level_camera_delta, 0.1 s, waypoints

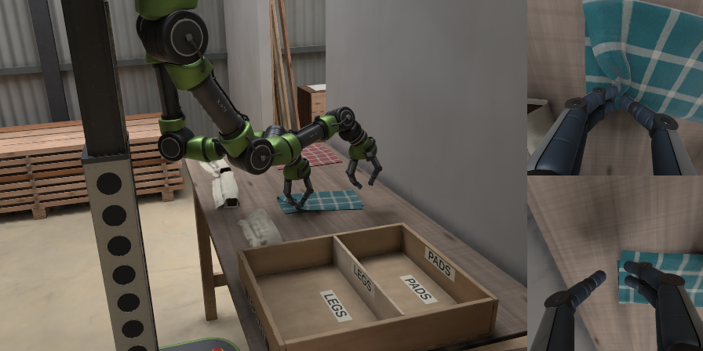R 306 592 1488, 8 100 1, -98 8 -17, 25, tips 0 -22 145, 12 20 146, -12 20 146. L 84 653 1482, 0 100 -1, 97 0 22, 0, tips 0 13 145, 12 -5 148, -12 -3 146. Base. Camera 685, -2 35 94, 100 4 0

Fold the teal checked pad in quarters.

R492504499500501499507t500497500i500503500m500503500 L500500500500500498500t500491497i500510495m500506497 B500500500
